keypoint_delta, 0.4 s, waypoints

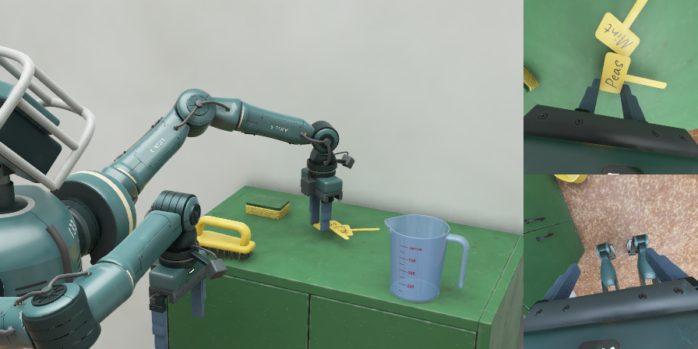R -132 751 1286, 0 100 0, -43 0 -90, 110. L 140 809 1856, -1 100 -1, 46 0 -89, 35. Camera 1747, 0 35 94, 100 -1 0

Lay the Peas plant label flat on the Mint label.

R500500500 L523501507519499522484499477
